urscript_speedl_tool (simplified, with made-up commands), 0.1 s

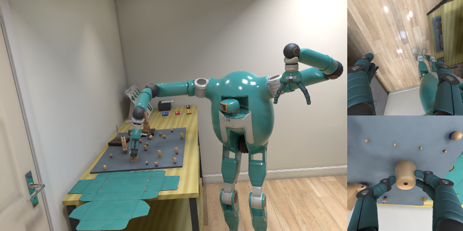R -301 651 1702, -25 97 -2, 11 1 -99, 38, tips 0 -28 145, 12 27 146, -12 28 146. L 524 383 1470, 0 100 0, -90 0 43, 126, tips 0 75 145, 12 -74 147, -12 -74 147. Base. Camera 1560, -3 26 97, 99 11 0

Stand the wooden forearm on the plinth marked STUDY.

right: speedl(in_tool([-0.041, -0.033, -0.111, 0.02, 0.00, 0.04]), a=5)
right: rq_move(209)
right: set_thumb([0.000, 0.000, 0.000])
right: set_index([0.000, 0.000, 0.000])
right: set_middle([0.000, 0.000, 0.000])
left: speedl(in_tool([0.000, 0.000, 0.000, 0.00, 0.00, 0.00]), a=5)
left: rq_move(0)
left: set_thumb([0.000, 0.000, 0.000])
left: set_index([0.000, 0.000, 0.000])
left: set_middle([0.000, 0.000, 0.000])
set_base([0.000, 0.000, 0.00])
